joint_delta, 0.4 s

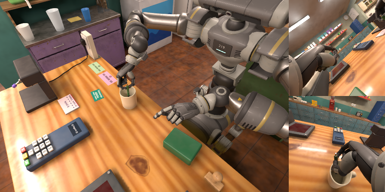R joints 112 62 -89 124 -124 65 -82, 624 -170 1042, 16 42 -89, 94 -34 1, 1, tips 15 28 91, 16 46 92, 5 37 55, -9 35 49, -18 34 45. L joints 97 55 -86 134 7 -60 82, 620 77 1053, 60 -22 -77, -72 26 -64, 0, tips 27 -66 79, 25 -92 102, 4 -34 54, -8 -32 50, -18 -32 46. Torso joints 196. Camera 874 303 1545, -40 -56 -72, -78 63 -5

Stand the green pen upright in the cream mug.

R469501479502451475523499t500503499i500497498m500500500r500500499l500500500 L500500500500499500500500t500500500i500500500m500500500r500500500l500500500
